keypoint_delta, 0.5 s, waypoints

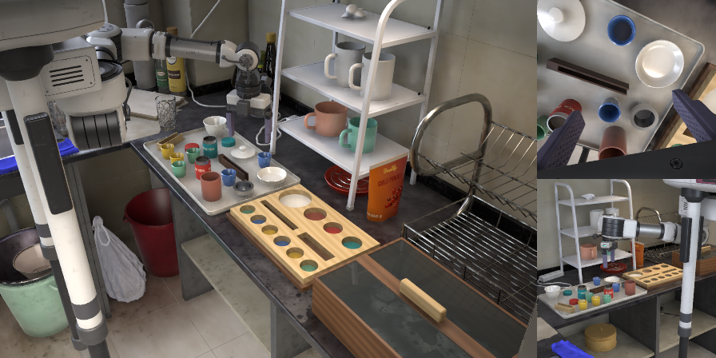R -59 639 1316, 0 100 0, 93 0 -37, 100. Base. Camera 784, 0 51 86, 100 1 0

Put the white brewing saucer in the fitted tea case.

R559576490497501488505501513 B499499500
